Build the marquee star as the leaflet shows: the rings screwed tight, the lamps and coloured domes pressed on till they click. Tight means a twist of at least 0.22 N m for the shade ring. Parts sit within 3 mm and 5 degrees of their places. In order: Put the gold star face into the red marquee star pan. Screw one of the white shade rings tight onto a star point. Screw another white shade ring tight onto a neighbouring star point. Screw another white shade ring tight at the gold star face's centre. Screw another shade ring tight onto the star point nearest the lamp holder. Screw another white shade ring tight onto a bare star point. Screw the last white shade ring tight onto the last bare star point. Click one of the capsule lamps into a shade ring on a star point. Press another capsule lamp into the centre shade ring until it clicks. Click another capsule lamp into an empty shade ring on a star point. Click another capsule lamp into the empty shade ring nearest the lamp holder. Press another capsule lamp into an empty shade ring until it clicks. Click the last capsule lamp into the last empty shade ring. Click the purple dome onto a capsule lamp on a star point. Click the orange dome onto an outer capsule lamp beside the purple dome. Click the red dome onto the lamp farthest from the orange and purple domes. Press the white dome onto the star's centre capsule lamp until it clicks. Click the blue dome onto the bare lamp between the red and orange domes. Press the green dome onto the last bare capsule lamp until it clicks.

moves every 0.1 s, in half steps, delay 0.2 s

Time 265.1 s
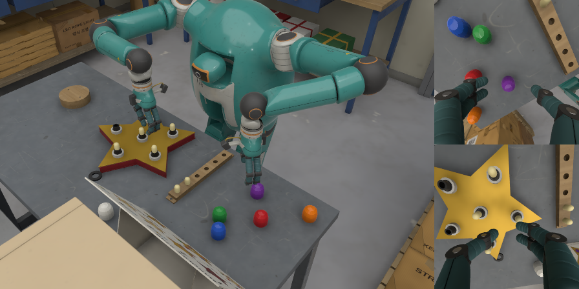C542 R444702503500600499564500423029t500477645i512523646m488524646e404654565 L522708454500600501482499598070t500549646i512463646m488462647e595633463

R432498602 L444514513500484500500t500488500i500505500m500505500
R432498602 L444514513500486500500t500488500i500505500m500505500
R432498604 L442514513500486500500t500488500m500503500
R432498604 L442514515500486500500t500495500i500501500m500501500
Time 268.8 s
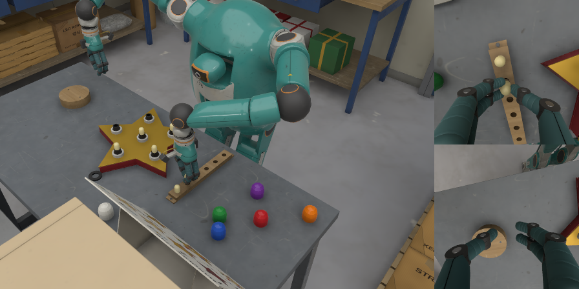C542 R388702590500600500564500423030t500476645i512523646m488523647e411628659 L478724467500600500445500584006t500513645i512490646m488489646e549646453

L454448591e437472518
L446470604500500500500e420482524
L444482608
L445494610
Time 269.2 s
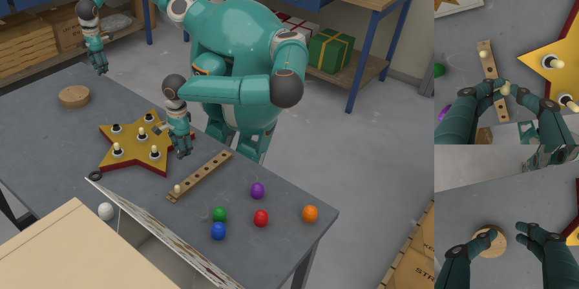C542 R388702590500600500564500423030t500476645i512523646m488523647e410629659 L471708480500600499445501584006t500513644i512490646m488489646e541637455

L443498610
L443500612
L443500610
L443502610
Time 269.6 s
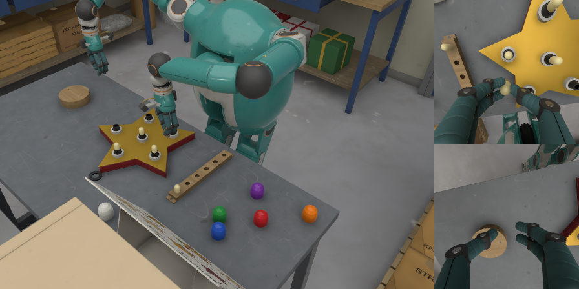C542 R388702590500600500564500423030t500476645i512523646m488523647e410629659 L459706503500600500445500584006t500513644i512490646m488489646e521636463

L443506612e415500578
L445516610
L448524602
L462536574t500479489i500516492m500518492
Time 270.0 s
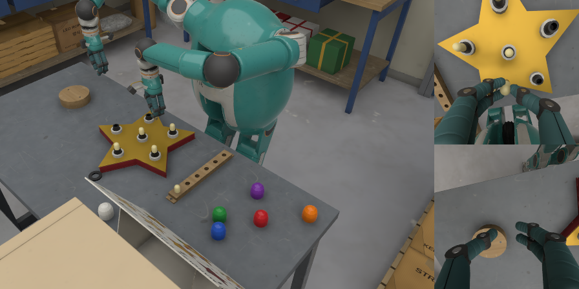C542 R388702590500600500564500423030t500476645i512523646m488523647e410629659 L447706528500600500445500584006t500513644i512490646m488489646e502636478

L478536542500500502500t500477488i500518491m500520491
L492524517t500476487i500519491m500521490
hold
hold
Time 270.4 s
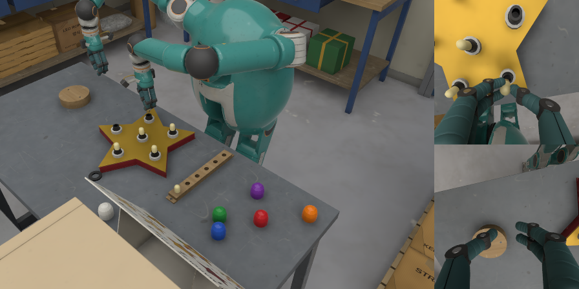C542 R388702590500600500564500423030t500476645i512523646m488523647e410629659 L439713544501600500445501584005t500512644i512490646m488490646e490640492

hold
hold
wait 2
L500508500497500496500
L502514500493500491500
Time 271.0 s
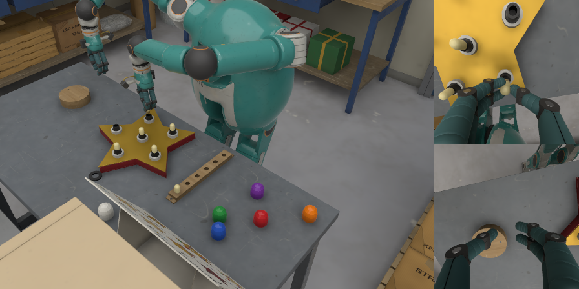C542 R388702590500600500564500423030t500476645i512523646m488523647e410629659 L439714545500600500445500583005t500512644i512490646m488490646e490641492

L502520500
L500524500498500498500
L498526500
L500522500
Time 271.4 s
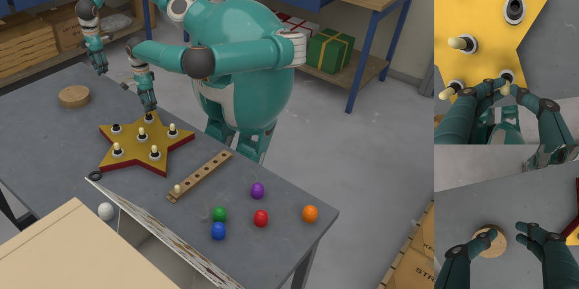C542 R388702590500600500564500423030t500476645i512523646m488523647e410629659 L439717545504600497445505583005t500512644i512490646m488490646e489642494

L500520500
L500526498t500475486i500520490m500522489
L502526498
hold
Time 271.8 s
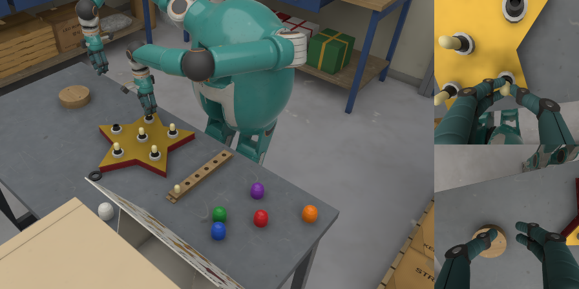C542 R388702590500600500564500423030t500476645i512523646m488523647e410629659 L439720545504600497445505583004t500512644i512490646m488490646e488644495

hold
hold
hold
L500512498504500503500t500487494i500511496m500511496
L502502498507500507500t500500501i500501500m500501500
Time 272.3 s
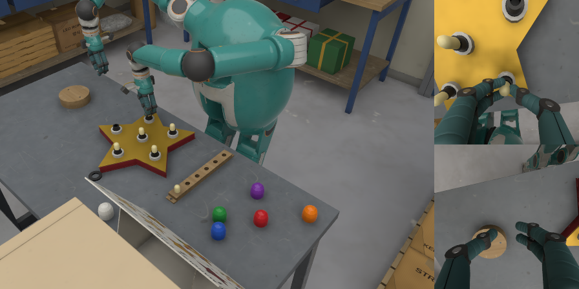C542 R388703590500600500564500423030t500476645i512523646m488523647e410629659 L439720545504600497445505583004t500511643i512490645m488490646e488644495

L500502498t500501500i500499500m500499500
L500498500t500502500i500498500m500498500
L500480500t500503499i500496500m500496500
L501454496t500499499i500501500m500501500
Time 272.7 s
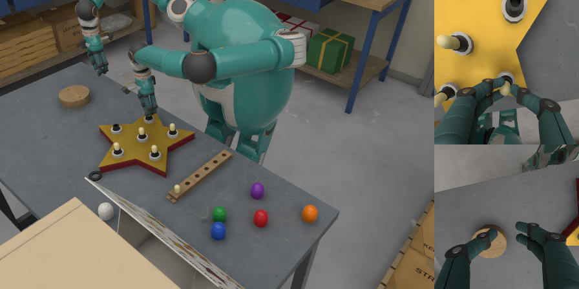C542 R388702590500600500564500423030t500476645i512523646m488523647e410629659 L439720545501600500445500583007t500514645i512489646m488489646e489644492

L507434477t500506500i500492500m500492500
L518434452t500506501
L531456419t500507501
L540484396t500504501
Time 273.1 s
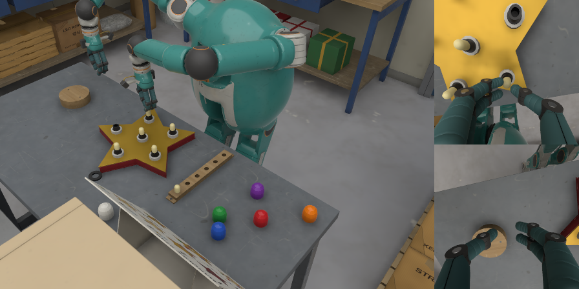C542 R388702590500600500564500423030t500476645i512523646m488523647e411628659 L439711543500600500445500583012t500515644i512487646m488486646e491639490

L543500385
L542502382i500499501
L541502384
L543502387e580498444
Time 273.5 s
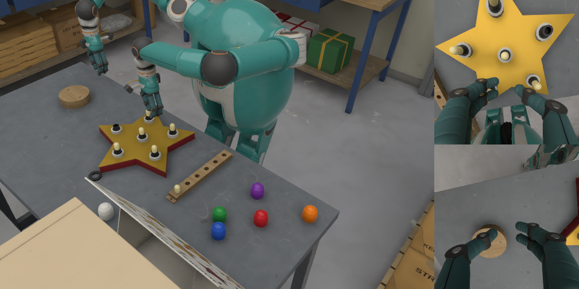C542 R388702590500600500564500423030t500476645i512523646m488523647e411628659 L447706522500600500445500583026t500522645i512479646m488479646e505636475

L543502387500500500500e579496452
L543500387
L541500384
L541500384
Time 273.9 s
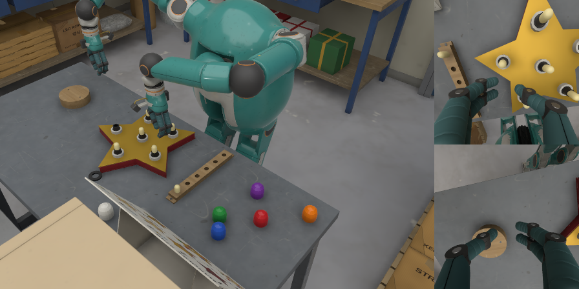C542 R388702590500600500564500423030t500476645i512523646m488523647e411628659 L456706497500600500445500583027t500522645i512478647m488479646e522636463

L541502386
L541506390
L534538408
L525568431
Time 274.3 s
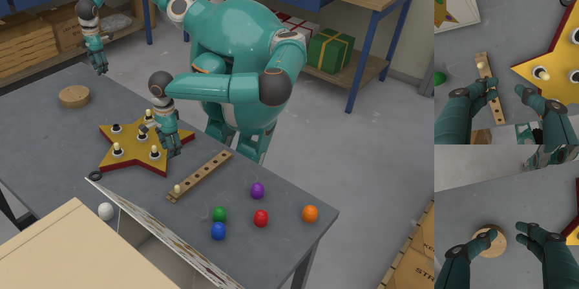C542 R388702590500600500564500423030t500476645i512523646m488523647e411628659 L465706472500600500445500583027t500522645i512478647m488479646e538638456

L515574462
L504558484500500500500
L500532500
hold
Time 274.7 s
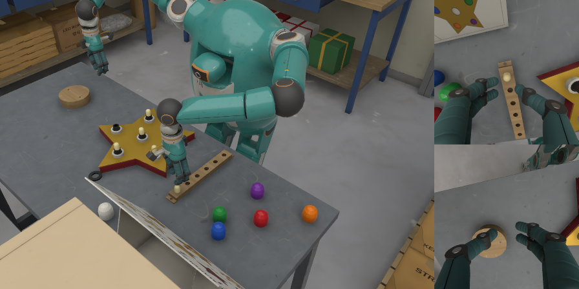C542 R388702590500600500564500423030t500476645i512523646m488523647e411628659 L471717457500600500445500583027t500522645i512478647m488479646e544644453

hold
hold
hold
hold
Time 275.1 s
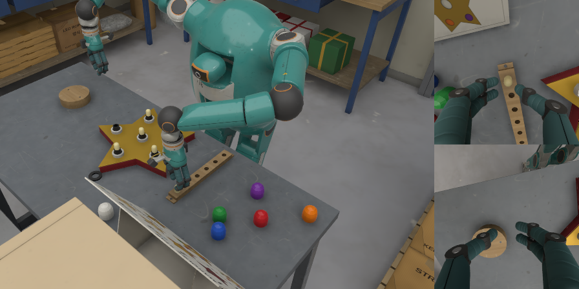C542 R388702590500600500564500423030t500476645i512523646m488523647e411628659 L471721457500600500445500584027t500522645i512478647m488479646e544646453

hold
L497516504e494500501
L497532508t500497500i500505499m500504500
L497538506t500496500i500506499
L500532502i500506500
L500520500t500496500i500505500m500504500
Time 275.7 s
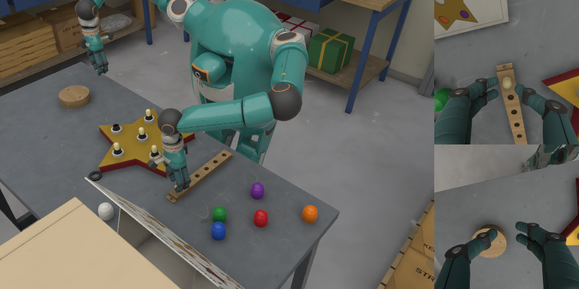C542 R388702590500600500564500423030t500476645i512523646m488523647e411628659 L470724458500600500445500584026t500522645i512479647m488479646e543647454

Lt500496500i500504500m500504500
Li500505500m500504500
Lt500496500i500505500m500504500
Lt500496500i500505500m500504500
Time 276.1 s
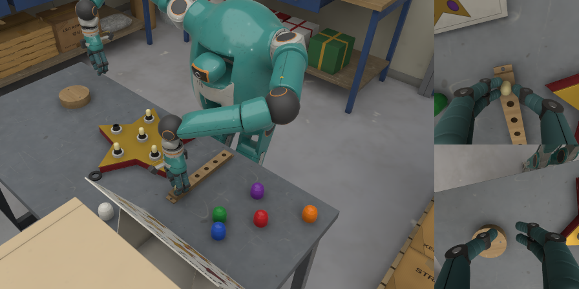C542 R388702590500600500564500423030t500476645i512523646m488523647e411628659 L470729458500600500445500583015t500517645i512486647m488484646e542649454

Lt500501500i500502500m500504500
L500496500t500495498i500505498m500504498
L500478500498500500500t500484492i500513494m500512495
L500452500t500475487i500519491m500517492
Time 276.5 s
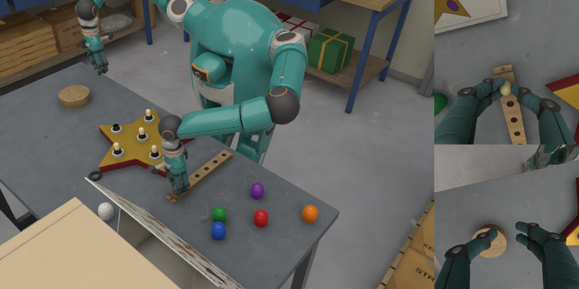C542 R388702590500600500564500423030t500476645i512523646m488523647e411628659 L470729458500600500445500584010t500515646i512489647m488487647e542649454

L500420500t500481491i500514494m500514494
L500402500m500515494
L500412502
L500438502
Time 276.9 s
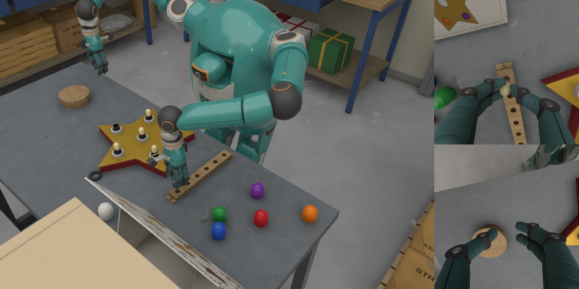C542 R388702590500600500564500423030t500476645i512523646m488523647e411628659 L470719458500600499445501583005t500512644i512491646m488488646e544644454

L500468500
L498488498
hold
hold
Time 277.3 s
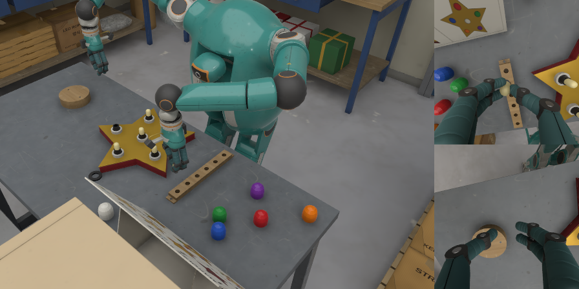C542 R388702590500600500564500423030t500476645i512523646m488523647e411628659 L470705458500600499445501583006t500512644i512491646m488488646e545638454

B500499499
B499495490
B496487475
B493479459
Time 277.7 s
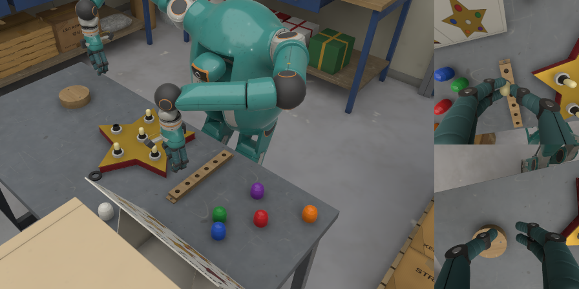C542 R388702590500600500564500423030t500476645i512523646m488523647e410628659 L470704458500600499445501584006t500512644i512491646m488488646e544638454

L497498508 B492474449
B492473447
B492476453
B494483467
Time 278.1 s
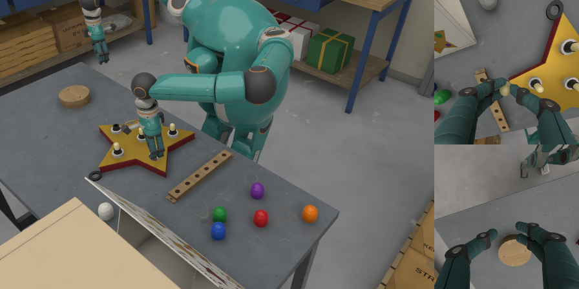C542 R386702616500600500554500416030t500476645i512523646m488523647e416628677 L450704474500600499456501590006t500512644i512491646m488488646e527638460

B498492484
hold
L501502494502500500500
hold
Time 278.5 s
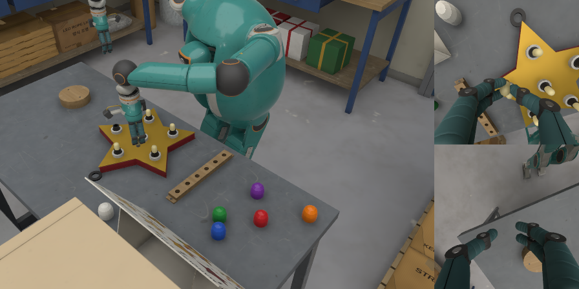C542 R386702633500600499546499411030t500476645i512523646m488523647e423628695 L438704486500600499464501593006t500512644i512491646m488488646e510638467

hold
Lm500516493
hold
L500502498
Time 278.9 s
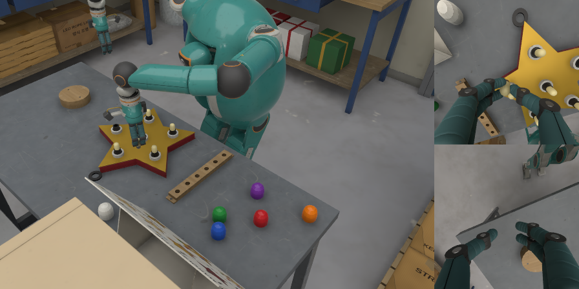C542 R386702631500600500547500412030t500476645i512523646m488523647e422628694 L439704485500600500464500593006t500512644i512491646m488488646e511638466

hold
hold
L484500526
L467502552
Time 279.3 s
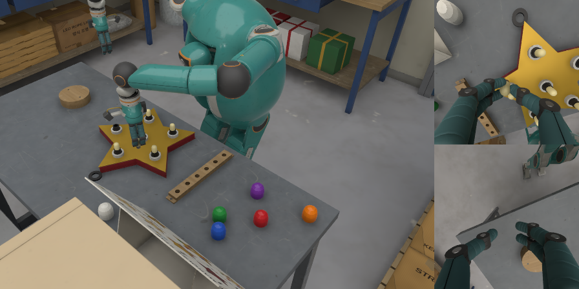C542 R386702631500600500547500412030t500476645i512523646m488523647e422628694 L439705485500600500464500593006t500512644i512491646m488488646e511638466

L447502578
L437502597
L432504606
L431510608
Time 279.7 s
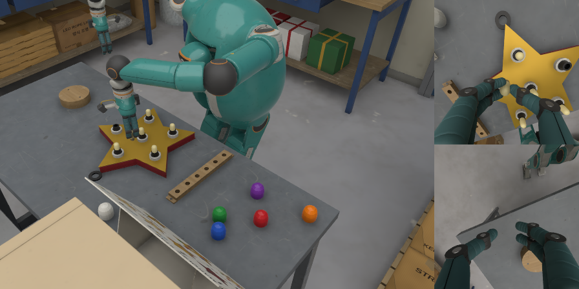C542 R386702631500600500547500412030t500476645i512523646m488523647e422628694 L431705498500600500464500593006t500512644i512491646m488488646e503639470

L434518604
L439528597
L454536571t500482491i500514493m500517492
L474536541
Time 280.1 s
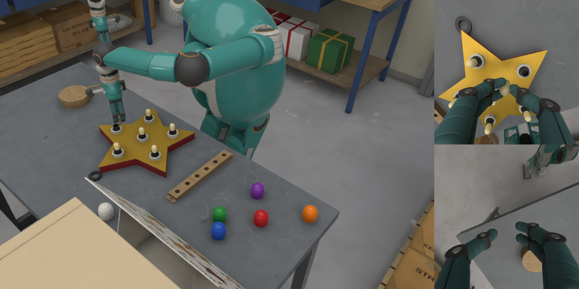C542 R386702632500600500547500412030t500476645i512523646m488523647e422629694 L416708521501600500464500593006t500512644i512491646m488488646e484641484

L490524517t500483492i500514494
Li500513494m500516492
hold
hold
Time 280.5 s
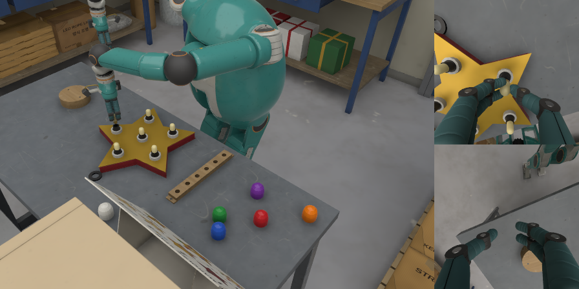C542 R386702631500600500547500412030t500476645i512523646m488523647e422628694 L411714529500600500464500593006t500512644i512491646m488488646e476645493

L500500500
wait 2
L500508498494500497500
L500516498491500495500
L498522500
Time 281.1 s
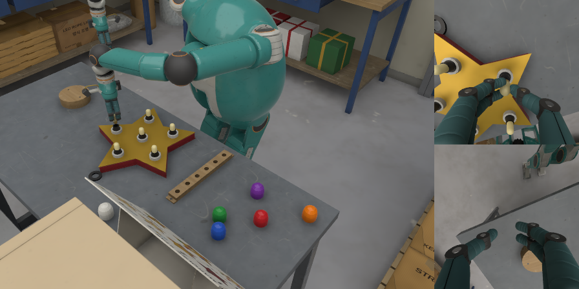C542 R386702631500600500547500412030t500476645i512523646m488523647e422628694 L411714529500600500464500593006t500513644i512491646m488488646e476646492

L500524500e495504507
L500524498e497506504
L500522500
L500522500
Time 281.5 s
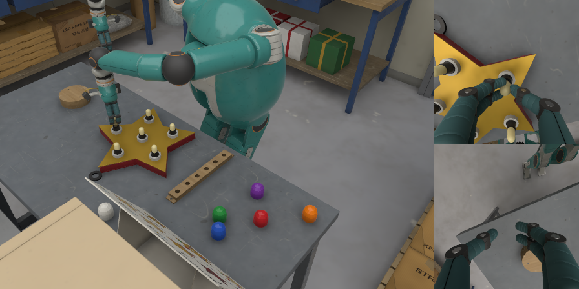C542 R386702632500600500547500412030t500476645i512523646m488523647e422628694 L411718529503600496464505593006t500513644i512491646m488488646e474647495

L502526500t500480490i500515493m500518492
L502526500t500478489i500517492m500520491
Lt500475486i500520490
hold
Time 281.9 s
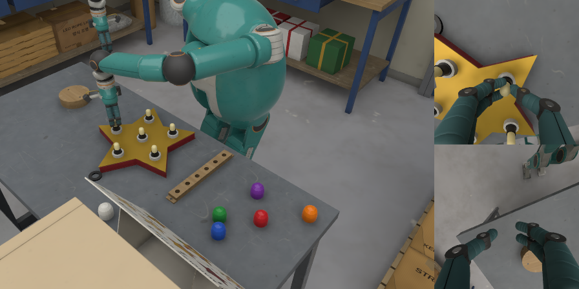C542 R386702632500600500547500412030t500476645i512523646m488523647e422629694 L411720529502600496463505593005t500512644i512492645m488488645e474648495

hold
hold
L502512498504500503500t500481491i500515493m500516494
L502504498509500505500t500494497i500505498m500506498
L502502498t500501500i500499500m500499500
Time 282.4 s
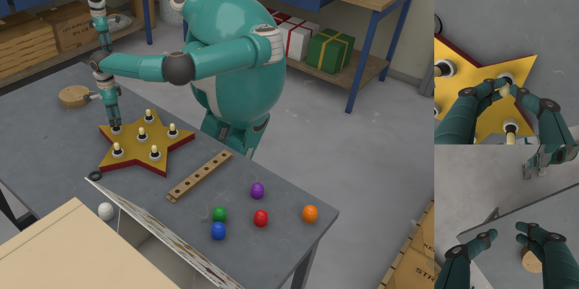C542 R386703632500600500547500412030t500476645i512523646m488523647e422629694 L411720529502600496463504593004t500511643i512492645m488488645e474648495

L500500498t500502500i500498500m500498500
L500480500t500502500i500497500m500497500
L506458499t500499500i500499500m500500499
L533450482t500504500i500494500m500496500
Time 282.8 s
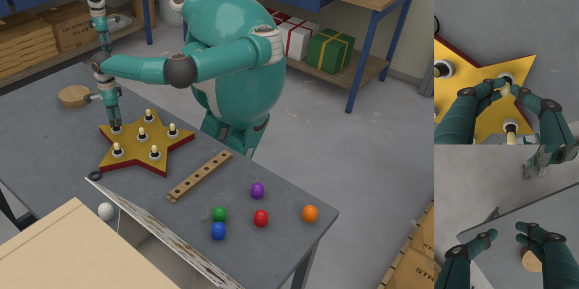C542 R386702631500600500547500412030t500476645i512523646m488523647e422629694 L411720528500600500463500593009t500514644i512490646m488486645e476648492

L565462462t500515501i500483501m500486501
L590478447t500522502i500476501m500479502
L601490441t500518501
L605498439
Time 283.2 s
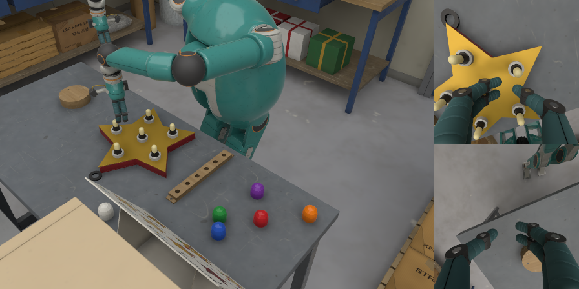C542 R386702632500600500547500412030t500476645i512523646m488523647e422628694 L421710523499600500463500593026t500522645i512480646m488479646e482642486

L607500439
L607502439
L607502439t500501500e609486454
L605502439m500499500e612484462
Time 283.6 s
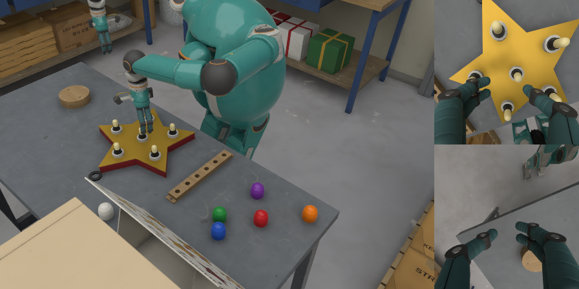C542 R386702631500600500547500412030t500476645i512523646m488523647e422628694 L443710510499600500463500593054t500536645i512465647m488465647e502639470

L605500439e619488471
L605502439e621492482
L603500439e624486494
L607504441
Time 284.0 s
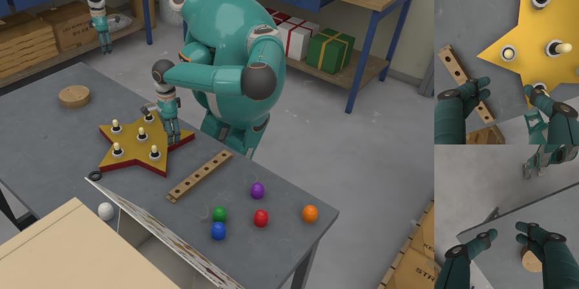C542 R386702631500600500547500412030t500476645i512523646m488523647e422628694 L465710497499600500463500593055t500537645i512464647m488464647e527636462

L605500441502500498500
L605500439
L605500439
L605502441
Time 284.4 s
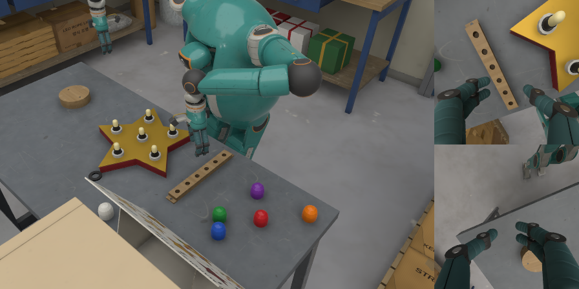C542 R386702631500600500547500412030t500476645i512523646m488523647e422628694 L488710483499600500463499593055t500537645i512464647m488464647e555634462

L603502441
L603504441
L603508441
L600520443
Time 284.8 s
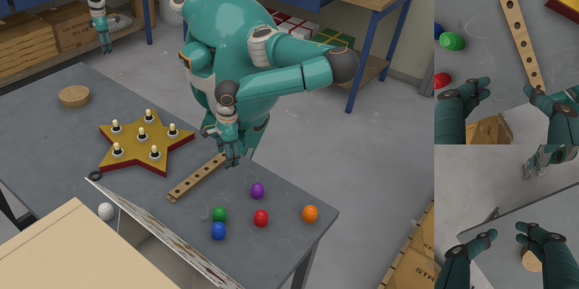C542 R386702632500600500547500412030t500476645i512523646m488523647e422628694 L511710470499600500463499593055t500537645i512464647m488464647e580631472

L592532447e547494544
L563542462
L533542480
L513526492
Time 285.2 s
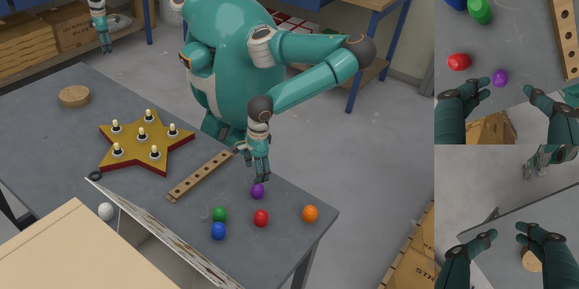C542 R386702632500600500547500412030t500476645i512523646m488523647e422628694 L531715459500600500463500593055t500537645i512464647m488464647e594628484

hold
hold
hold
hold
hold
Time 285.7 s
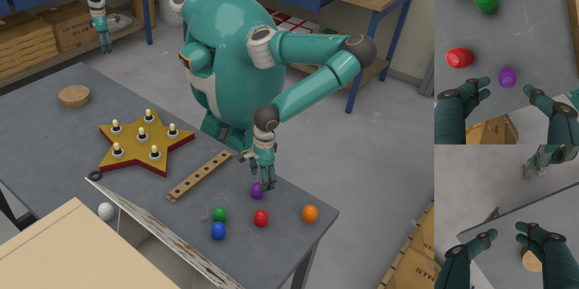C542 R386702632500600500547500412030t500476645i512523646m488523647e422628694 L534720457500600500463500593055t500537645i512464647m488464647e595628485

hold
L498516502
L496532503
L498542502
L500540500t500496500i500504500m500504500
L500536500t500495500i500505500m500505500
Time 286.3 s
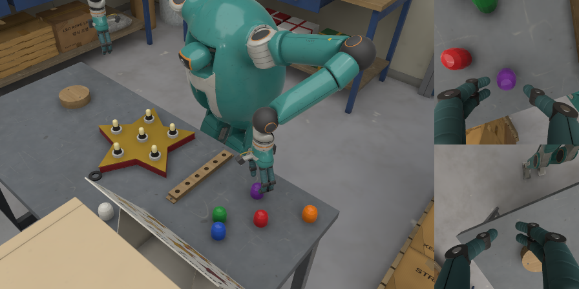C542 R386702632500600500547500412030t500476645i512523646m488523647e422628694 L533723457500600500464500593055t500537645i512464647m488464647e593628483

L500530500i500505500m500505500
L500516500t500495500i500505500m500505500
L500506500t500495500i500505500m500505500
Lt500495500i500505500m500505500
